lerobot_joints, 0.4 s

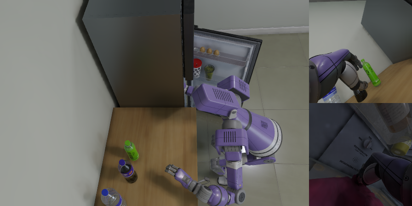R joints 78 21 4 52 18 -13 -5, 793 -434 770, 69 -18 -70, 68 -18 71, 0, tips 15 39 125, 21 51 126, 9 53 127, -13 47 122. L joints 21 41 60 125 107 -59 -30, 427 372 998, 73 -38 -57, -51 27 -82, 45, tips 15 -17 124, 21 -77 125, 4 -77 125, -12 -78 122. Torso joints 263. Camera 285 829 2410, 18 -53 -83, -98 -15 -12
{"right_j1.pos": 77.7, "right_j2.pos": 21.1, "right_j3.pos": 4.2, "right_j4.pos": 51.8, "right_j5.pos": 18.1, "right_j6.pos": -13.4, "right_j7.pos": -5.0, "right_grip.pos": 0, "right_thumb_x.pos": 15.0, "right_thumb_y.pos": 38.9, "right_thumb_z.pos": 125.2, "right_index_x.pos": 21.4, "right_index_y.pos": 51.0, "right_index_z.pos": 125.9, "right_middle_x.pos": 9.0, "right_middle_y.pos": 53.4, "right_middle_z.pos": 126.6, "right_ring_x.pos": -12.5, "right_ring_y.pos": 46.8, "right_ring_z.pos": 122.0, "left_j1.pos": 21.0, "left_j2.pos": 41.4, "left_j3.pos": 59.6, "left_j4.pos": 125.1, "left_j5.pos": 107.5, "left_j6.pos": -58.6, "left_j7.pos": -30.3, "left_grip.pos": 47, "left_thumb_x.pos": 15.1, "left_thumb_y.pos": -17.0, "left_thumb_z.pos": 124.2, "left_index_x.pos": 20.9, "left_index_y.pos": -77.2, "left_index_z.pos": 125.5, "left_middle_x.pos": 4.1, "left_middle_y.pos": -77.2, "left_middle_z.pos": 125.3, "left_ring_x.pos": -12.4, "left_ring_y.pos": -77.8, "left_ring_z.pos": 121.7, "t1.pos": 262.7}

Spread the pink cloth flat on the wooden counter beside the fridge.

{"right_j1.pos": 83.4, "right_j2.pos": 20.0, "right_j3.pos": 17.2, "right_j4.pos": 41.2, "right_j5.pos": 5.5, "right_j6.pos": -9.2, "right_j7.pos": -5.3, "right_grip.pos": 0, "right_thumb_x.pos": 21.5, "right_thumb_y.pos": 84.1, "right_thumb_z.pos": 98.7, "right_index_x.pos": 18.1, "right_index_y.pos": 23.6, "right_index_z.pos": 110.8, "right_middle_x.pos": 4.6, "right_middle_y.pos": 38.6, "right_middle_z.pos": 117.8, "right_ring_x.pos": -12.5, "right_ring_y.pos": 46.7, "right_ring_z.pos": 122.0, "left_j1.pos": 21.0, "left_j2.pos": 41.5, "left_j3.pos": 59.5, "left_j4.pos": 125.1, "left_j5.pos": 107.4, "left_j6.pos": -58.6, "left_j7.pos": -30.2, "left_grip.pos": 47, "left_thumb_x.pos": 15.2, "left_thumb_y.pos": -16.9, "left_thumb_z.pos": 124.3, "left_index_x.pos": 20.9, "left_index_y.pos": -77.6, "left_index_z.pos": 125.7, "left_middle_x.pos": 4.1, "left_middle_y.pos": -77.3, "left_middle_z.pos": 125.4, "left_ring_x.pos": -12.4, "left_ring_y.pos": -77.7, "left_ring_z.pos": 121.6, "t1.pos": 262.7}
